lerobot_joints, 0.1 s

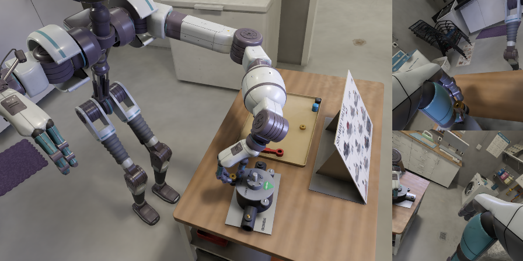R joints 103 94 -42 126 -88 88 -146, 496 -455 1293, 0 0 -100, 100 0 0, 119, tips 21 -14 152, 30 130 154, 6 130 155. L joints 101 22 -83 75 115 -80 -80, 721 -49 923, 0 -1 -100, 61 79 -1, 16, tips 21 -38 154, 33 -75 155, 9 -75 155. Torso joints 465. Base. Camera 1124 -569 1795, -52 49 -69, 76 64 -12
{"right_j1.pos": 103.3, "right_j2.pos": 94.2, "right_j3.pos": -42.4, "right_j4.pos": 126.4, "right_j5.pos": -88.0, "right_j6.pos": 87.5, "right_j7.pos": -146.4, "right_grip.pos": 100, "right_thumb_x.pos": 21.3, "right_thumb_y.pos": -13.6, "right_thumb_z.pos": 151.9, "right_index_x.pos": 29.9, "right_index_y.pos": 129.6, "right_index_z.pos": 153.6, "right_middle_x.pos": 5.8, "right_middle_y.pos": 130.3, "right_middle_z.pos": 154.5, "left_j1.pos": 101.2, "left_j2.pos": 22.1, "left_j3.pos": -83.2, "left_j4.pos": 74.6, "left_j5.pos": 114.5, "left_j6.pos": -79.6, "left_j7.pos": -79.9, "left_grip.pos": 14, "left_thumb_x.pos": 21.1, "left_thumb_y.pos": -38.4, "left_thumb_z.pos": 153.6, "left_index_x.pos": 33.0, "left_index_y.pos": -75.0, "left_index_z.pos": 154.8, "left_middle_x.pos": 8.7, "left_middle_y.pos": -74.8, "left_middle_z.pos": 154.7, "t1.pos": 464.6, "forward.pos": 0.0, "left.pos": 0.0, "turn_left.pos": 0.0}

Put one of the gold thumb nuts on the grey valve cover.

{"right_j1.pos": 103.3, "right_j2.pos": 94.3, "right_j3.pos": -42.4, "right_j4.pos": 126.5, "right_j5.pos": -87.9, "right_j6.pos": 87.5, "right_j7.pos": -146.4, "right_grip.pos": 100, "right_thumb_x.pos": 21.2, "right_thumb_y.pos": -13.5, "right_thumb_z.pos": 151.9, "right_index_x.pos": 30.0, "right_index_y.pos": 129.5, "right_index_z.pos": 153.6, "right_middle_x.pos": 5.7, "right_middle_y.pos": 130.2, "right_middle_z.pos": 154.5, "left_j1.pos": 101.3, "left_j2.pos": 22.1, "left_j3.pos": -83.4, "left_j4.pos": 74.9, "left_j5.pos": 114.1, "left_j6.pos": -79.3, "left_j7.pos": -79.1, "left_grip.pos": 1, "left_thumb_x.pos": 21.1, "left_thumb_y.pos": -45.4, "left_thumb_z.pos": 151.6, "left_index_x.pos": 33.0, "left_index_y.pos": -72.0, "left_index_z.pos": 153.8, "left_middle_x.pos": 8.7, "left_middle_y.pos": -71.8, "left_middle_z.pos": 153.7, "t1.pos": 464.6, "forward.pos": 0.0, "left.pos": 0.0, "turn_left.pos": 0.0}
